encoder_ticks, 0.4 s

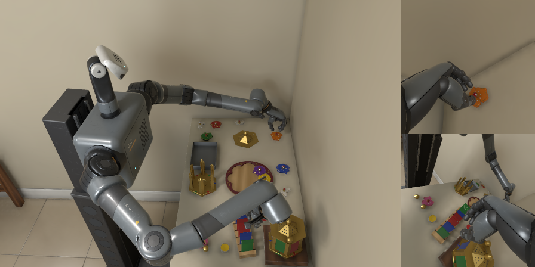R joints 61 52 -50 86 113 -89 -76, 562 -139 1006, 0 0 -100, -50 87 0, 21, tips 17 28 124, 25 66 125, 6 65 124, -13 40 66. L joints 18 54 -18 71 45 -46 22, 618 545 837, 0 0 -100, -96 -27 0, 21, tips 17 -28 123, 25 -65 125, 6 -65 125, -13 -40 66. Torso joints 696. Base. Camera 590 -847 2050, -19 72 -67, 98 20 -6
2747,2639,1481,3022,3338,1031,1183,21,17,28,124,25,66,125,6,65,124,-13,40,66,2251,2664,1843,2857,2556,1520,2293,21,17,-28,123,25,-65,125,6,-65,125,-13,-40,66,696,0,0,2048

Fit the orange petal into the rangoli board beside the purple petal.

2747,2638,1481,3021,3338,1031,1182,21,17,27,124,25,66,124,6,65,124,-13,40,67,2257,2659,1840,2840,2560,1531,2281,21,17,-28,123,25,-65,125,6,-65,125,-13,-40,66,696,0,0,2048
